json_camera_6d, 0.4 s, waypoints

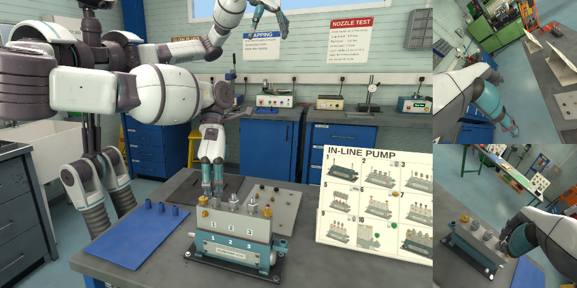R -1 117 690, 2 95 31, -21 31 -93, 7, tips 22 46 153, 34 72 155, 9 75 157. L 218 -466 1101, 2 95 32, -99 -2 10, 119, tips 21 14 152, 30 -130 154, 6 -130 154. Base. Camera 540, -3 -95 -32
{"right": {"position": [-0.001, 0.117, 0.690], "rotation": [0.978, 0.043, -0.206, -0.209, 0.309, -0.928], "gripper": 0.007, "thumb": [0.022, 0.046, 0.153], "index": [0.034, 0.072, 0.155], "middle": [0.009, 0.075, 0.157]}, "left": {"position": [0.218, -0.466, 1.101], "rotation": [-0.101, 0.319, -0.942, -0.995, -0.015, 0.101], "gripper": 0.119, "thumb": [0.021, 0.014, 0.152], "index": [0.030, -0.130, 0.154], "middle": [0.006, -0.130, 0.154]}, "base": [0.000, 0.000, 0.000]}

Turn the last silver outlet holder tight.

{"right": {"position": [-0.002, 0.118, 0.688], "rotation": [0.835, -0.196, 0.514, 0.550, 0.246, -0.798], "gripper": 0.008, "thumb": [0.022, 0.044, 0.152], "index": [0.034, 0.072, 0.155], "middle": [0.009, 0.073, 0.155]}, "left": {"position": [0.216, -0.468, 1.099], "rotation": [-0.101, 0.319, -0.942, -0.995, -0.013, 0.102], "gripper": 0.119, "thumb": [0.021, 0.014, 0.152], "index": [0.030, -0.130, 0.154], "middle": [0.006, -0.130, 0.154]}, "base": [0.000, 0.000, 0.000]}
